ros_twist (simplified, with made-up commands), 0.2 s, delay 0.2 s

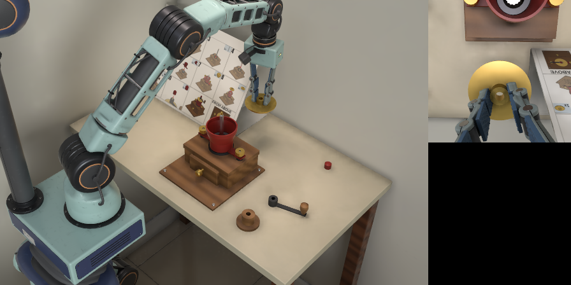R 608 -36 195, 0 -1 -100, -28 96 -1, 25. Base. Camera -498 -915 1240, 54 52 -66, 70 -72 0

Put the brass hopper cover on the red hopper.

twist: {linear: {x: -0.203, y: 0.027, z: 0.122}, angular: {x: -0.02, y: 0.02, z: -0.34}}
gripper: {position: 0.000}
cmd_vel: {linear: {x: 0.000, y: 0.000}, angular: {z: 0.00}}
